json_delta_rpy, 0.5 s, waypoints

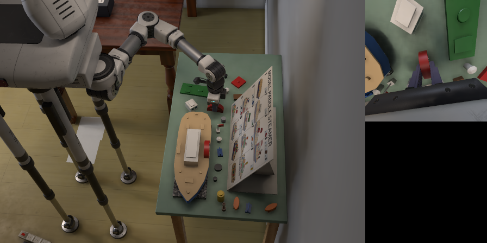R 653 136 26, -1 0 -100, 14 99 0, 20. Base. Camera 736 -1012 1528, -12 57 -81, 99 10 -7

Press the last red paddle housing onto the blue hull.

{"arm": {"position": {"x": -7.5, "y": -15.1, "z": 46.4}, "rotation": {"roll": 0.2, "pitch": -0.2, "yaw": -4.8}, "grip": 0.08}, "base": {"forward": 0.2, "left": -0.1, "turn_left": 0.1}}
